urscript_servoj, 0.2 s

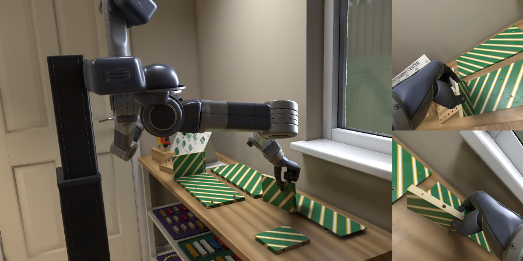R joints 13 81 -110 72 48 -53 76, 596 -13 853, 0 0 -100, 100 9 0, 3, tips 15 33 124, 16 57 125, 7 45 64, -10 41 58, -22 41 52. L joints 83 46 -44 110 48 -99 -1, 406 446 1012, 1 0 -100, -99 -17 -1, 19, tips 15 -23 124, 15 -70 125, 7 -44 74, -10 -41 66, -21 -39 60. Torso joints 590. Base. Camera -159 -1018 1330, 37 91 -20, 92 -39 -6
servoj([0.2225, 1.4197, -1.9200, 1.2618, 0.8456, -0.9241, 1.3291]) # right
rq_move(246) # right
set_thumb([0.015, 0.033, 0.124]) # right
set_index([0.016, 0.057, 0.125]) # right
set_middle([0.007, 0.045, 0.064]) # right
set_ring([-0.010, 0.041, 0.058]) # right
set_little([-0.022, 0.041, 0.052]) # right
servoj([1.4420, 0.8033, -0.7616, 1.9281, 0.8291, -1.7353, -0.0196]) # left
rq_move(205) # left
set_thumb([0.015, -0.023, 0.124]) # left
set_index([0.015, -0.070, 0.125]) # left
set_middle([0.007, -0.044, 0.074]) # left
set_ring([-0.010, -0.041, 0.066]) # left
set_little([-0.021, -0.039, 0.060]) # left
set_torso([0.590])
set_base([0.000, 0.000, 0.0000])

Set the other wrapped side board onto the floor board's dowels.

servoj([0.2345, 1.4473, -1.8976, 1.2902, 0.8700, -0.9512, 1.3118]) # right
rq_move(255) # right
set_thumb([0.018, 0.060, 0.112]) # right
set_index([0.021, 0.032, 0.112]) # right
set_ring([-0.010, 0.042, 0.056]) # right
set_little([-0.021, 0.041, 0.052]) # right
servoj([1.4431, 0.8027, -0.7615, 1.9297, 0.8292, -1.7358, -0.0200]) # left
set_thumb([0.014, -0.023, 0.124]) # left
set_ring([-0.010, -0.041, 0.065]) # left
set_little([-0.022, -0.040, 0.060]) # left
